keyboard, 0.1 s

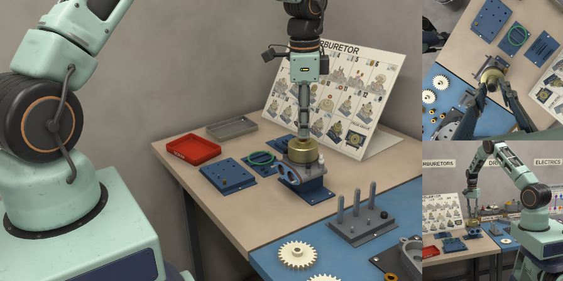R 176 434 880, 0 100 -1, 18 1 98, 33. Base. Camera 610, -4 46 89, 100 9 0

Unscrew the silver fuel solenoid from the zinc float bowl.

> e11
